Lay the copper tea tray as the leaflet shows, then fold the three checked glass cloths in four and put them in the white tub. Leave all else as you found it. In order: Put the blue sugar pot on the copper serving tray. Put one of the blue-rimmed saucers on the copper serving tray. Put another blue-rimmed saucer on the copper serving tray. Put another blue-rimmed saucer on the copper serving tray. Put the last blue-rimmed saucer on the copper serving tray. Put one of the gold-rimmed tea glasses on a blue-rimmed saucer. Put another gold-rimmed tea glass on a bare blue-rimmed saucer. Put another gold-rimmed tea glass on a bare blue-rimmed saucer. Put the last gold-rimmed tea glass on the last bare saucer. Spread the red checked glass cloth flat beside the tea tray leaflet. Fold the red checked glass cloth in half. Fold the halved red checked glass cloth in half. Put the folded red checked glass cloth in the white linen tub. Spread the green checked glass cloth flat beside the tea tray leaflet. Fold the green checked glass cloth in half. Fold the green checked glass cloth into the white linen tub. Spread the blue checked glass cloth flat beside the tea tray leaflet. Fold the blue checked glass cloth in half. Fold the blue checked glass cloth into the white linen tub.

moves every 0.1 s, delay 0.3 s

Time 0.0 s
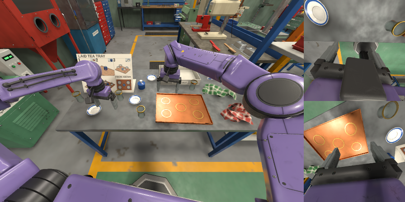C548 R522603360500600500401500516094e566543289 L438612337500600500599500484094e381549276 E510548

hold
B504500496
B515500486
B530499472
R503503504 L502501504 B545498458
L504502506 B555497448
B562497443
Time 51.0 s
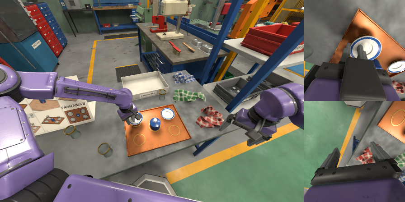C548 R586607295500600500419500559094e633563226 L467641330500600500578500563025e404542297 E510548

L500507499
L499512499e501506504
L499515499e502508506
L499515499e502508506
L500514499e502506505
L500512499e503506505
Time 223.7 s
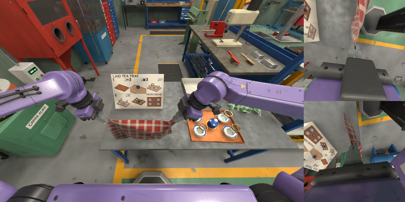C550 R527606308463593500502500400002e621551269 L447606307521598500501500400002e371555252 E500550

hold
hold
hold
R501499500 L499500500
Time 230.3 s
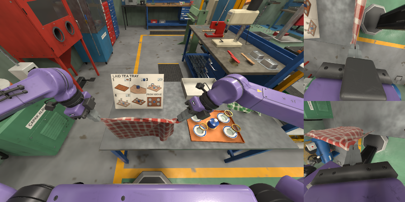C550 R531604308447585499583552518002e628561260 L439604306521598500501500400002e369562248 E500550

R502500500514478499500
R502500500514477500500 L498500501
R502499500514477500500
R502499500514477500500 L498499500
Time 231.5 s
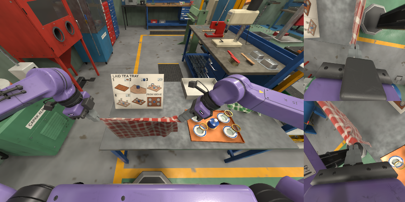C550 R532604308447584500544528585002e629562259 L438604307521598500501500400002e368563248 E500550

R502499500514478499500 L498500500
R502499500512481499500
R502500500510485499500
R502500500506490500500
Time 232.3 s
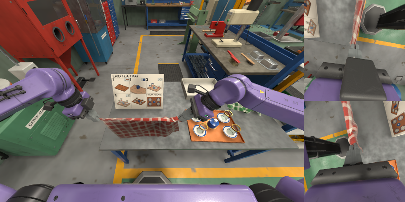C550 R532603308447585500506504600002e629563259 L438604306522598500501500400002e368563247 E500550

hold
hold
hold
hold
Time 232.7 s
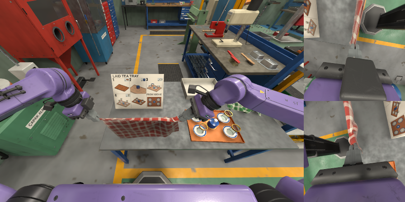C550 R532603308446584500504503600002e629563259 L438604306522598500501500400002e368563247 E500550

R502501497499499498500 L498500498498500501500
R501503494496499496500 L498501494496500501500
R501505488493498493500 L498502489492500502500
R500508483489497491500 L499503483488500502500
R499510478485496488500 L499503478484501502500
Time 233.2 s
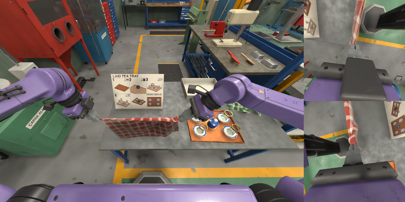C550 R532604308447585499503503600002e629563259 L438604306522598500501499400002e368563247 E500550

R499512473481495487500 L499504474480501502500
R499513470479494485500 L499504471478501502500
R498514470479494485500 L499505470478501502500
R498517471481494486500 L499509471479501502500
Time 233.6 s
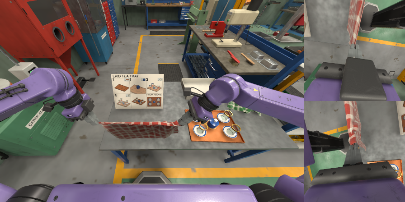C550 R532606303454588488501514599002e628560262 L438605301521597488501488401002e369562248 E500550

R499520473483495488500 L498514474482500502500
R500526477486496491500 L499521478485500502500
R501530482489497494500 L499527482488500502500
R501533489492498496500 L499531490
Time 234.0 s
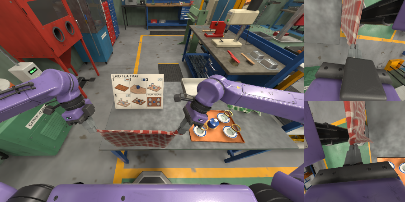C550 R531610295466589470499532595002e622555270 L438606294519593470501469405002e370559250 E500550

R501534498495499498500 L499532499495501501500
R501531510498500499500 L499531512
R501528522501500499500 L499528524500500500500
R501523534503500499500 L499525537503500500500
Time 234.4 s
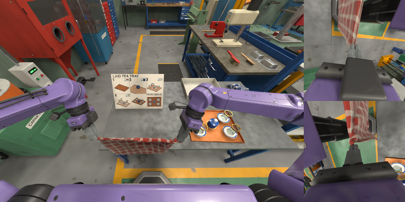C550 R531619289474586457499544590002e619556275 L438614288518588457501456410002e370560252 E500550

R501520543504500499500 L499522547505500500500e514491531
R501518548505500499500 L499520553506500501500
R501518551505500499500 L499520556506500501500
R501520551505500499500 L499521557507500501500
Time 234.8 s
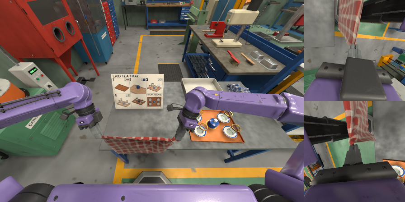C550 R531627295474587457499544590002e617558279 L438622295518588456501455411002e372558257 E500550

R501522551505500499500 L499524556507500500500
R501526549 L499527554508500500500
R501530548504499500500 L499530552508500500500
R501533546 L499533551509501501500e518513530
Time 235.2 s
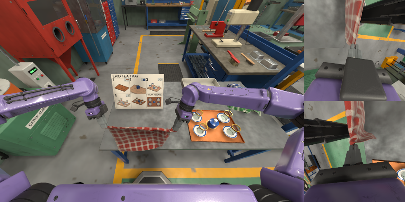C550 R531632310474588461499540592002e612558285 L438628311518590461501460408002e377556267 E500550

R501535546503500500500 L499535550509500501500e518516529
R501536545503500499500 L499536550509500501500e518517527
R501537545 L498537549509500501500
R500538544503500499500 L498538548509500501500
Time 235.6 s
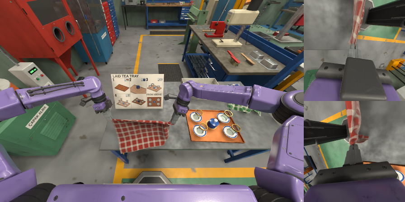C550 R530641324474589464498537593002e605562292 L438637326518593468501467406002e383557277 E500550

R500539544503500499500 L498538547510500500500
R501540543504500499500 L499539546510500500500
R501541543504500499500 L499540545511500501500
R501542542504500499500 L499542544511500501500
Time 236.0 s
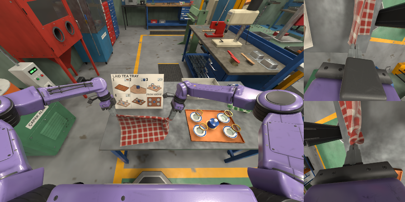C550 R530651337474590465499536593002e598568298 L438648340518595475501474403002e389562286 E500550

R501543541505500499500 L499543543511500501500
R501544541505500499500 L499543542511500501500
R501544541505500499500 L498543541511500501500
R501541538505500499500 L498540538511500501500
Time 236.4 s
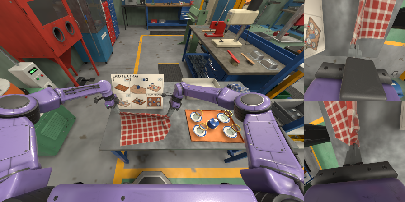C550 R530663350474591468499533594002e588576304 L438660353518597484501484401002e395568293 E500550

R501537534 L498536534510500501500
R501529527504500499500 L498528527508500501500
R501521519 L498520520506500501500
L498512513
